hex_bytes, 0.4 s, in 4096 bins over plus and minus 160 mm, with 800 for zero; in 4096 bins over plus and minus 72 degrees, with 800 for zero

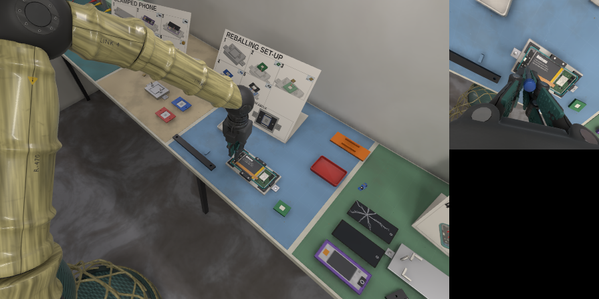R 35 757 541, 0 100 -1, 87 0 -50, 8. Base. Camera 856, -1 81 58, 100 1 0

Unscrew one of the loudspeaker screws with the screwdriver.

7FE85781B80680161AF31800800800
